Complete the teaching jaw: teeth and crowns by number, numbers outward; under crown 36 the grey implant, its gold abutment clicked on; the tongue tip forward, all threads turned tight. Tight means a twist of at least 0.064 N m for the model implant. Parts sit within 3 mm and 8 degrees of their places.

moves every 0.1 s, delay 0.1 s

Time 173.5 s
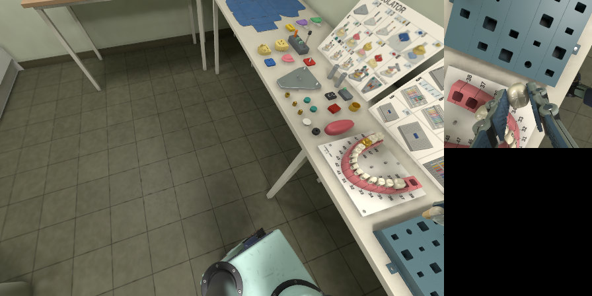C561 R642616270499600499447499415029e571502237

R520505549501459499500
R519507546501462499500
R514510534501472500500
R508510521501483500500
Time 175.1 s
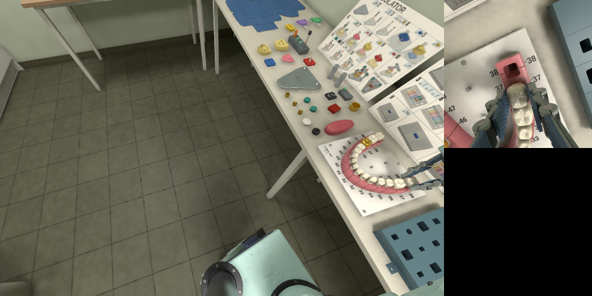C561 R651634294500600499512499401029e589516253

R500506500
hold
hold
R500500500
hold
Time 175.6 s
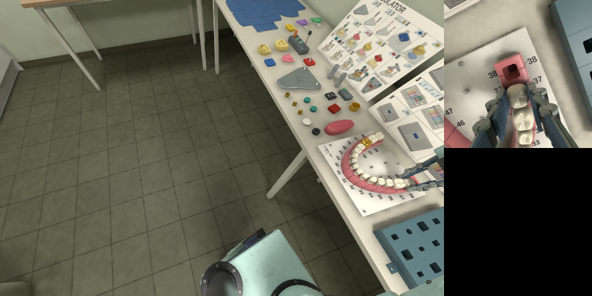C561 R651635294500600499512499401029e590517254

hold
hold
R500500500500500500510
R500500500500500500508
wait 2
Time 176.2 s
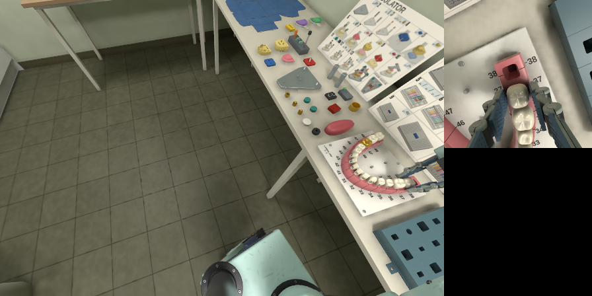C561 R651635294500600499512499401037e589517254

R500498500
R500492500
R500484500
R500476500
